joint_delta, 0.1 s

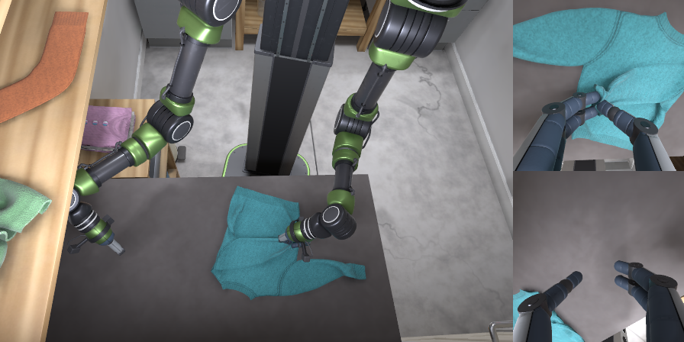R joints 34 22 79 48 -99 96, 563 -425 139, 6 10 -99, -51 -85 -12, 45, tips 0 -32 146, 12 31 147, -12 30 146. L joints -5 -5 106 42 -86 110, 450 100 102, 2 -8 -100, 21 -97 8, 0, tips 0 6 143, 12 -7 145, -12 -7 145. Torso joints 721. Base. Camera 734 -39 1186, -42 -1 -91, -17 98 7

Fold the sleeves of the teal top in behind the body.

R500500501500500500501t500501500i500500500m500500500 L504488506493510500501t500495498i500504498m500505498 B500500500
